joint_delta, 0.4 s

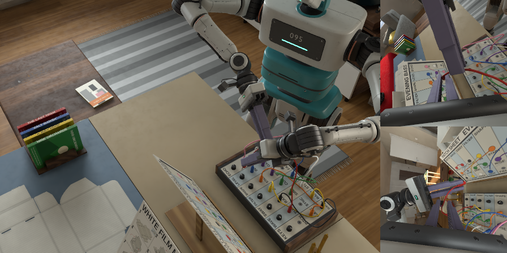R joints 113 22 -110 106 -129 22 -25, 530 130 344, 49 75 -45, -25 -38 -89, 22. L joints 88 34 -74 67 111 -80 -97, 593 108 284, 6 -59 -80, -76 49 -43, 11. Torso joints 383. Base. Camera 1320 452 1325, -53 -41 -75, -62 79 0

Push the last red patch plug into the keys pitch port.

R517510490515499495511504 L506501490501507505499489 B500500500
